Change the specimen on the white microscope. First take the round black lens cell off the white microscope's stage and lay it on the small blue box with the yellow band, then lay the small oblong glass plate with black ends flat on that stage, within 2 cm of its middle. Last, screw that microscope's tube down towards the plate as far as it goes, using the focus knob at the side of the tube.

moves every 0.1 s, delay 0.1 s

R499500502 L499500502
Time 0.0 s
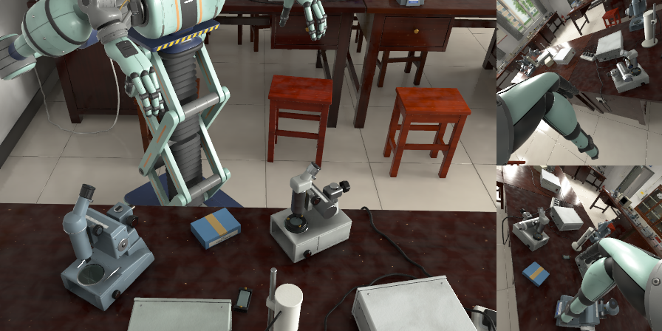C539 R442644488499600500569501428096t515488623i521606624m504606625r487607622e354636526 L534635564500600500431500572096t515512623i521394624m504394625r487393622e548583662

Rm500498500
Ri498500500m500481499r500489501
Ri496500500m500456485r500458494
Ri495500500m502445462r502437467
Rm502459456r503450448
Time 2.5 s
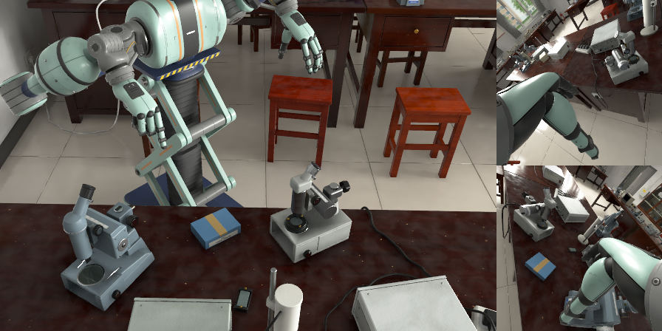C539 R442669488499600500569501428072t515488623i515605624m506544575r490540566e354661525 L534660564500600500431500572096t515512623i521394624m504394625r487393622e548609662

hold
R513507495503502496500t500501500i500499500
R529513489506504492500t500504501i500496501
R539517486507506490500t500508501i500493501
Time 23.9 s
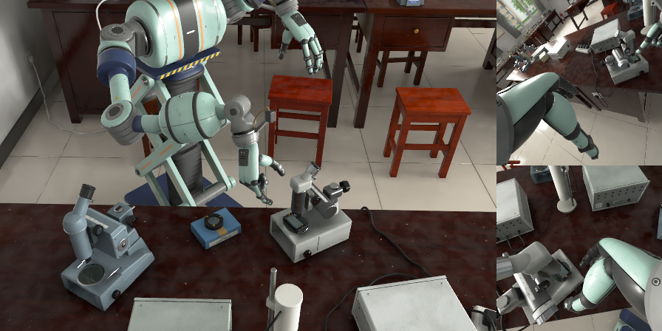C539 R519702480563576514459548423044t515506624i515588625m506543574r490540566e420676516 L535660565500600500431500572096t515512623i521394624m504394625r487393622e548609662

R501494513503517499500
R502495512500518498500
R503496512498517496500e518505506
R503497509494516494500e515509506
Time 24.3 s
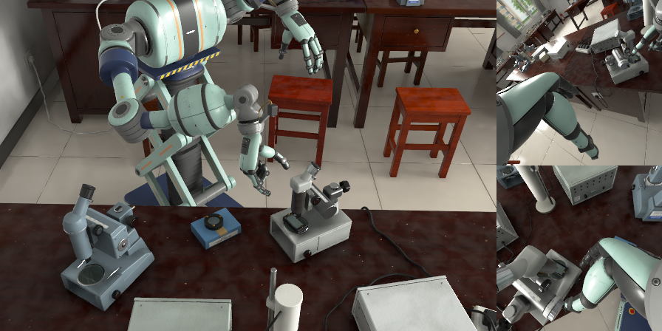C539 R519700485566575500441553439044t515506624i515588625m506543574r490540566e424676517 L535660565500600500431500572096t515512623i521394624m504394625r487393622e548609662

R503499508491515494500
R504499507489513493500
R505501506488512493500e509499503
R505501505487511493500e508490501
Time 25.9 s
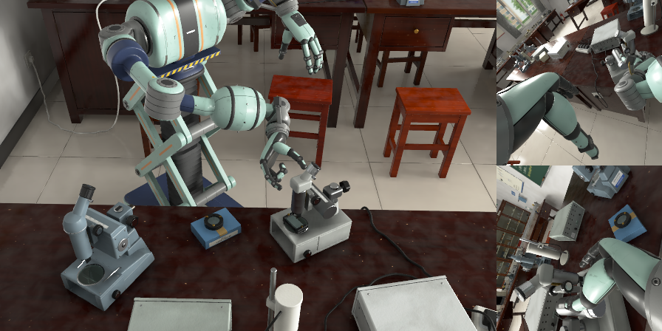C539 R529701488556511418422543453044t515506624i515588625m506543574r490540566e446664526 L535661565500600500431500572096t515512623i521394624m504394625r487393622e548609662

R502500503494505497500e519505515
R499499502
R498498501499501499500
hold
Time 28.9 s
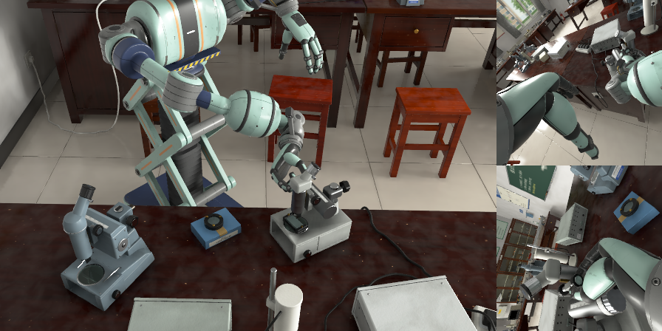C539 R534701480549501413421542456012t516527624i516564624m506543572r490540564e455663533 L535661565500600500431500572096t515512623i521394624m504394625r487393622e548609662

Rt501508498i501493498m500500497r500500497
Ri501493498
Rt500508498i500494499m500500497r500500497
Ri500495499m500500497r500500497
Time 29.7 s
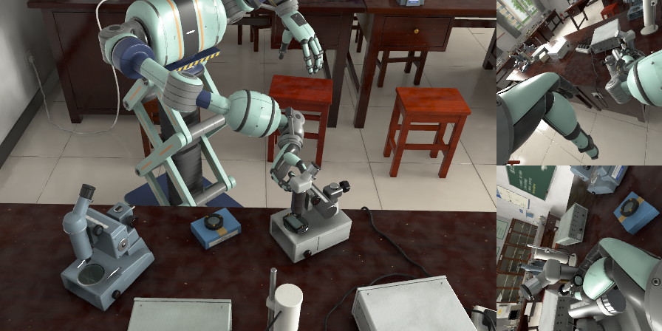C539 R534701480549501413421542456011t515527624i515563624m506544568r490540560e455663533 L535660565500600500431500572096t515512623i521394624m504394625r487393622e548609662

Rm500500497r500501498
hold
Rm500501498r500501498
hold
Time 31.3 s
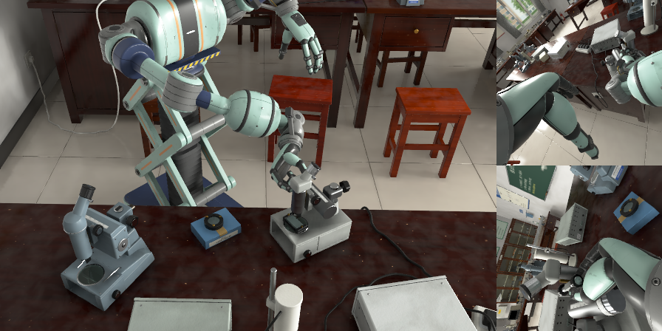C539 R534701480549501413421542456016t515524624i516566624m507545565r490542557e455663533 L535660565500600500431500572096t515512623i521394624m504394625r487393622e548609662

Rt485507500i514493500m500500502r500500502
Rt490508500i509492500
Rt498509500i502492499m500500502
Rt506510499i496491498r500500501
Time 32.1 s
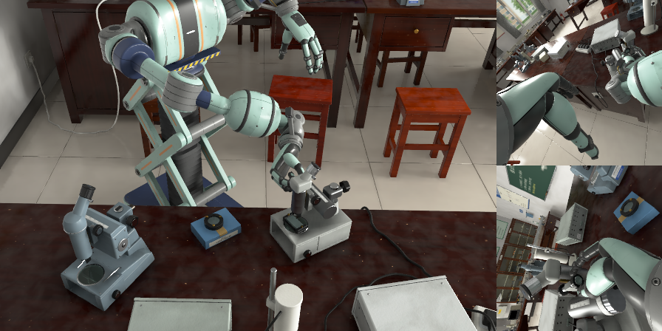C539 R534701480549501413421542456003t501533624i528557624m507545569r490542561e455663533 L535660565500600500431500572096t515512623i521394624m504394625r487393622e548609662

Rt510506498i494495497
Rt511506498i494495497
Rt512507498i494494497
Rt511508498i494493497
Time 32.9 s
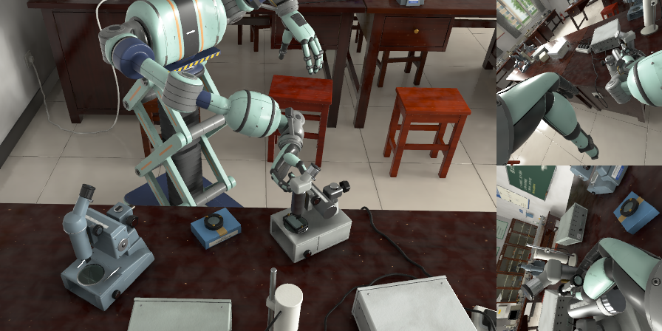C539 R534701480549501413421542456011t514527624i516562624m507545570r490542561e455663533 L535661565500600500431500572096t515512623i521394624m504394625r487393622e548609662

Rt500496500i500505500
Rt495498500i504503500
Rt489501500i510499500
Rt486506500i514495500
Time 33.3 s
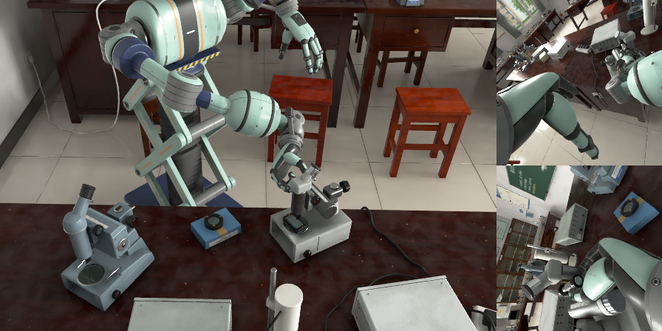C539 R534701480549501413421542456018t514523624i517567625m507545570r490542561e455663533 L535660565500600500431500572096t515512623i521394624m504394625r487393622e548609662

Rt487508500i512493500
Rt495508500i505492500
Rt503509499i498491498
Rt508510499i493489497
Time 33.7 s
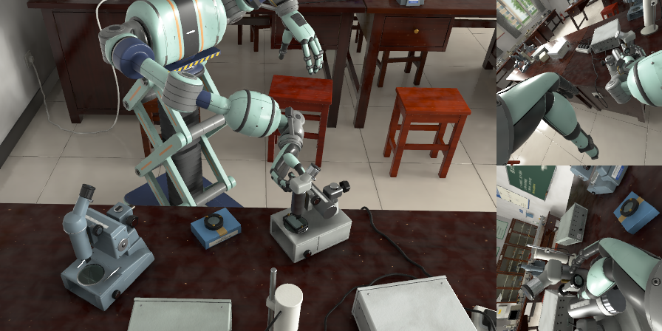C539 R534701480549501413421542456007t498530624i532560625m507545570r490542561e455663533 L535660565500600500431500572096t515512623i521394624m504394625r487393622e548609662

Rt509506500
Rt508505500
Rt509505499i496495498
Rt509505499i495495498
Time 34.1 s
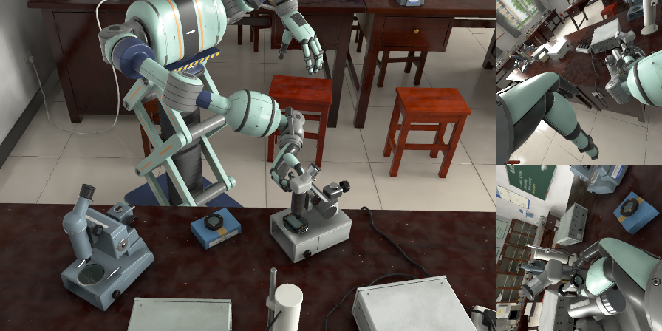C539 R534701480549501413421542456003t502533624i528556624m507545570r490542561e455663533 L535660565500600500431500572096t515512623i521394624m504394625r487393622e548609662

Rt510505498i494495497
Rt511506498i494495497
Rt512507498i494494497
Ri495493497
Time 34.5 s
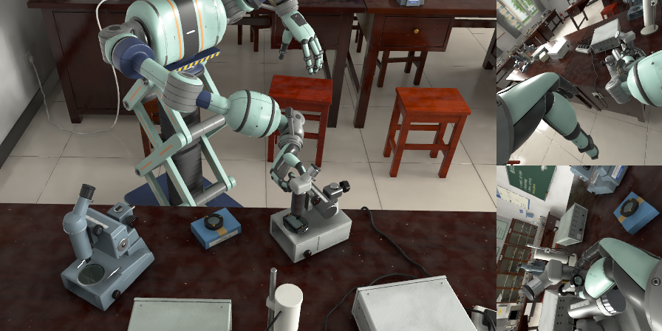C539 R534701480549501413421542456008t506529624i523560624m507545570r490542561e455663533 L535660565500600500431500572096t515512623i521394624m504394625r487393622e548609662

Rt510510497i496492497
Rt504500500i496501500
Rt503498499i498504500
Rt501496500i499505500
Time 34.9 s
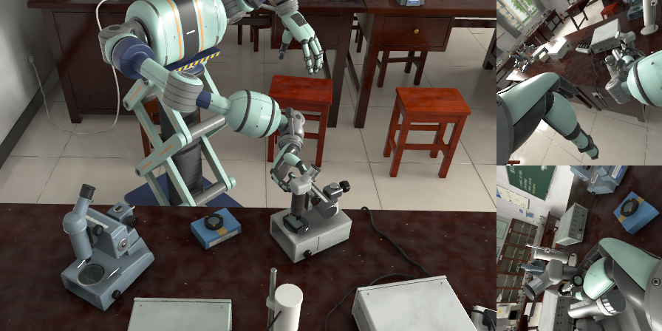C539 R534701480549501413421542456012t513526624i516562624m507545570r490542561e455663533 L535661565500600500431500572096t515512623i521394624m504394625r487393622e548609662

Rt498497500i502504500
Rt492499500i508501500
Rt487504500i513496500
Rt486507500i513493500
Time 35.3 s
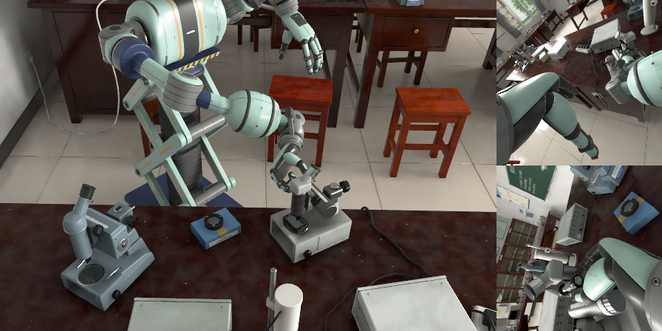C539 R534701480549501413421542456018t511523624i519567625m507545570r490542561e455663533 L535660565500600500431500572096t515512623i521394624m504394625r487393622e548609662

Rt492508500i508492500
Rt500509500i501492499
Rt506510499i495490498
Rt508510499i493490497
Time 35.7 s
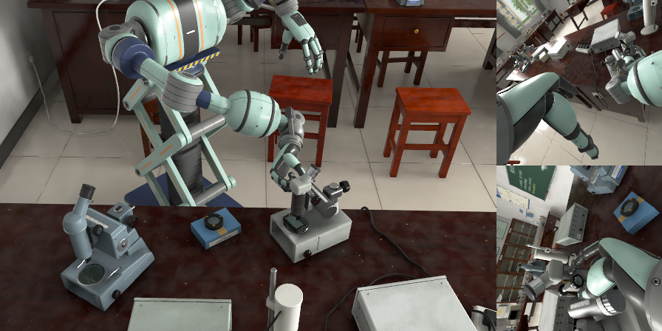C539 R534701480549501413421542456005t499531624i531558625m507545570r490542561e455663533 L535660565500600500431500572096t515512623i521394624m504394625r487393622e548609662

Rt509506499i495494498
hold
Rt510505499i496495497
Rt510506499i494495497
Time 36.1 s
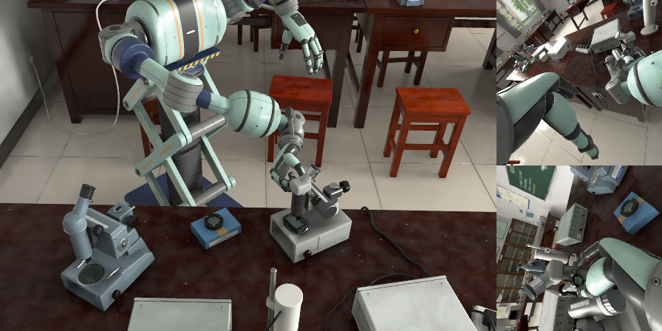C539 R534701480549501413421542456004t502532624i528557625m507545570r490542561e455663533 L535660565500600500431500572096t515512623i521394624m504394625r487393622e548609662

Rt511506498i494495497
Rt511507498i494494497
Rt510508497i494493497
Rt509509497i495492497
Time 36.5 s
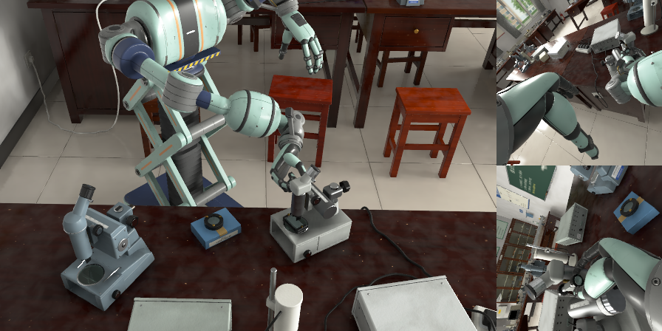C539 R534701480549501413421542456009t508528624i522561624m507545570r490542561e455663533 L535661565500600500431500572096t515512623i521394624m504394625r487393622e548609662

Rt508510497
Rt503499500i498502500
Rt501496500i499505500
Rt500496500i501505500
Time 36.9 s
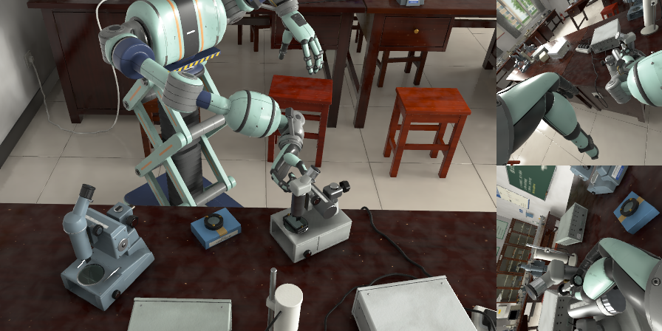C539 R534701480549501413421542456012t514527624i516562624m507545570r490542561e455663533 L535661565500600500431500572096t515512623i521394624m504394625r487393622e548609662

Rt495498500i506503500r500499501
Rt489502500i511499500
Rt485506500i513494500
Rt489508500i510492500
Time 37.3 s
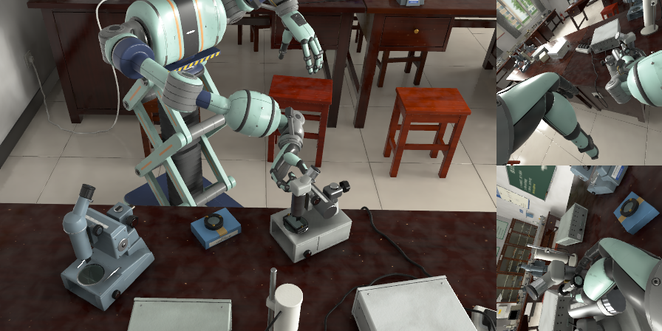C539 R534701480549501413421542456017t509523624i522567624m507545570r490541562e455663533 L535660565500600500431500572096t515512623i521394624m504394625r487393622e548609662

Rt496508500i503492500
Rt504510499i497491498
Rt508510499i494490497
Rt509506500i495493498
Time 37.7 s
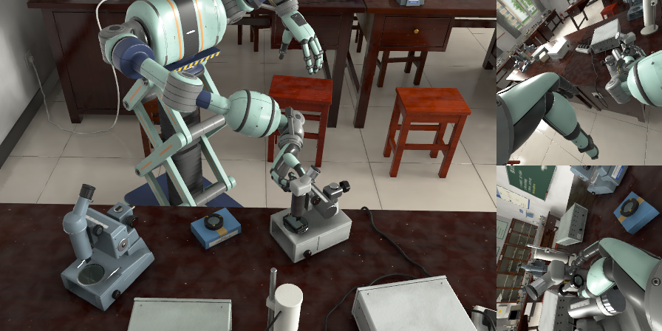C539 R534701480549501413421542456003t500533624i530557624m507545570r490541562e455663533 L535660565500600500431500572096t515512623i521394624m504394625r487393622e548609662

hold
Rt509505499i495494498
Rt510505498i495495497
Rt511506498i494495497
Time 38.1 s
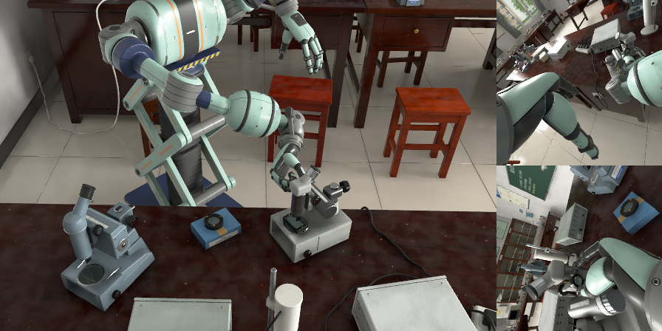C539 R534701480549501413421542456004t502532624i527557625m507545570r490541562e455663533 L535660565500600500431500572096t515512623i521394624m504394625r487393622e548609662

Rt511507498i494495497
Rt511508498i494494497
Rt511509497i495493497
Ri496492497
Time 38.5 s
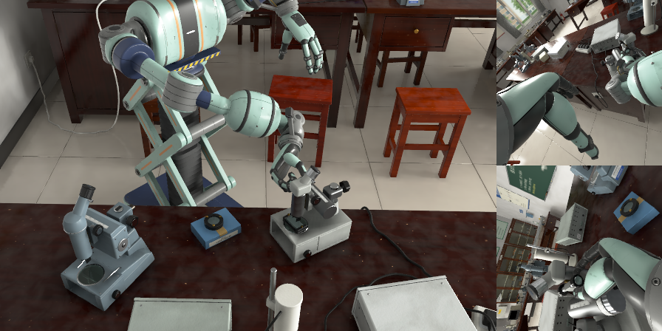C539 R534701480549501413421542456010t508528624i521561625m507545570r490541562e455663533 L535660565500600500431500572096t515512623i521394624m504394625r487393622e548609662

Rt505499500i497501500
Rt504497500i498504500
Rt503496500i499506500
Rt498497500i503504500
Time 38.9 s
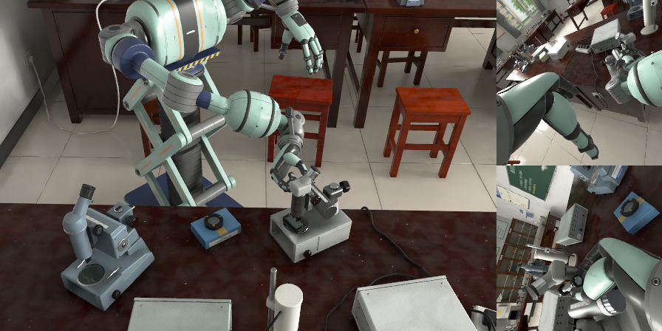C539 R534701480549501413421542456014t514525624i516564625m507545570r490541562e455663533 L535660565500600500431500572096t515512623i521394624m504394625r487393622e548609662

Rt491500500i509500500
Rt486505500i514495500
Rt486508500i513493500
Rt493508500i506492500
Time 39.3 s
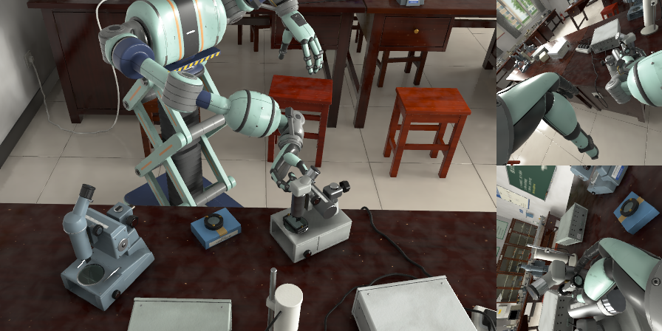C539 R534701480549501413421542456016t506524624i525565625m507545570r490541562e455663533 L535660565500600500431500572096t515512623i521394624m504394625r487393622e548609662

Rt501509500i499491499
Rt507510499i494490497
Rt508509499i494491497
Rt508505499i495494498
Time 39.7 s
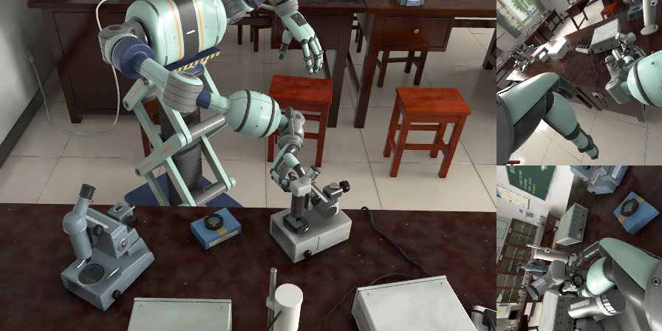C539 R534701480549501413421542456002t501533624i529556624m507545570r490541562e455663533 L535660565500600500431500572096t515512623i521394624m504394625r487393622e548609662

Rt509505499
Rt510505499i495495498
Rt511505499i494495497
Rt512505499i493496497
Rt513505498i493495497
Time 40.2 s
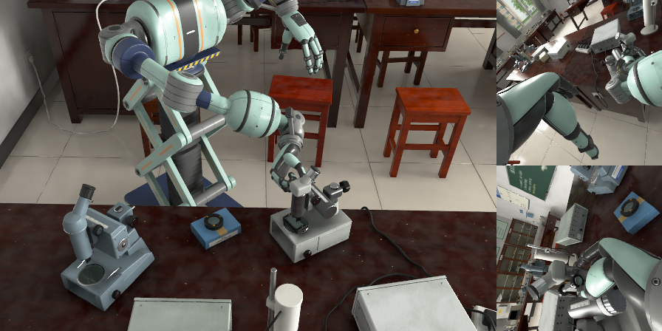C539 R534701480549501413421542456004t502532623i525558625m507545570r490541562e455663533 L535660565500600500431500572096t515512623i521394624m504394625r487393622e548609662

Rt514506498
Rt514507498i496493497
Ri498493498
Rt510504500i499496499
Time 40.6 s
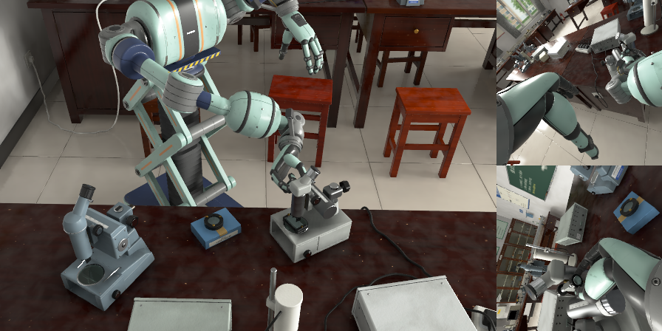C539 R534702480549501413421542456008t506530623i518561624m507545570r490541562e455663533 L535661565500600500431500572096t515512623i521394624m504394625r487393622e548609662

Rt509497501i499503500
Rt508493501i499506500
Rt507494501
hold
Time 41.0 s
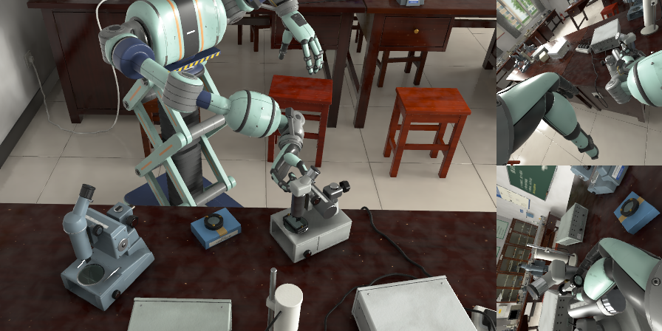C539 R534701480549500413421542455014t513526624i516565624m507545570r490541563e455663533 L535660565500600500431500572096t515512623i521394624m504394625r487393622e548609662

hold
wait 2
Rt501501500i500502501m500500502r500500502
Rt501502500m500499504r500499504
Rt500502500
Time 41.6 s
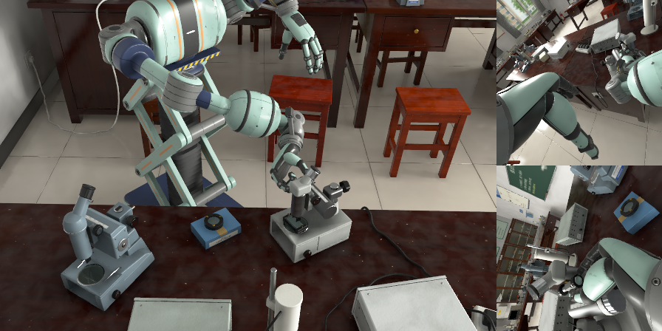C539 R534701480549501413421542456019t515522624i515568625m507545571r490541563e455663533 L535660565500600500431500572096t515512623i521394624m504394625r487393622e548609662

R495499508t500496500i500505500
R488498519t500492500i500509500
R483496529t500489500i500511500
R481492535t500489500i500511500e499490500
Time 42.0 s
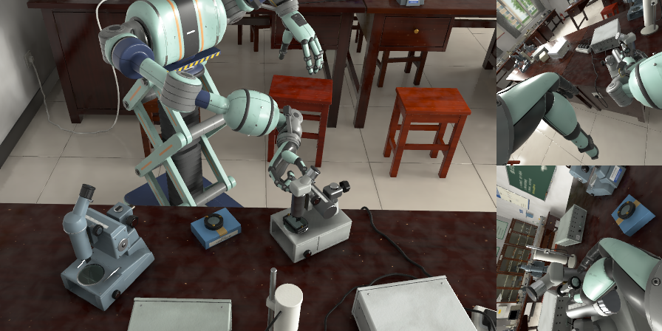C539 R532701484549501413421542456023t515520624i515574625m507544574r490540566e454662532 L535661565500600500431500572096t515512623i521394624m504394625r487393622e548609662

R480490535t500491500i500508500e502486502
R483491531t500495500
R488494521
R494497509
